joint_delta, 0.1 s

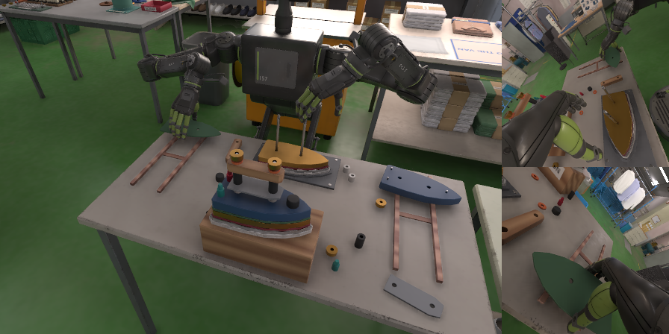R joints 62 61 -53 141 52 -99 59, 391 -231 42, 3 -14 -99, 100 7 2, 96, tips 14 -10 124, 21 103 125, 4 102 125, -12 102 122, -28 98 105. L joints 96 55 -59 93 113 -92 -18, 447 223 222, -5 -2 -100, -41 91 0, 86, tips 15 4 124, 21 -97 126, 4 -97 125, -13 -97 122, -28 -98 106. Torso joints 234. Base. Camera 1231 305 667, -72 -26 -64, -34 94 0

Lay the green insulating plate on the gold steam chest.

R506498504499508495499487t500509502i500496501m500499500r500497501l500500500 L500500500500500500500501t500500500i500500500m500501500r500500500l500500500
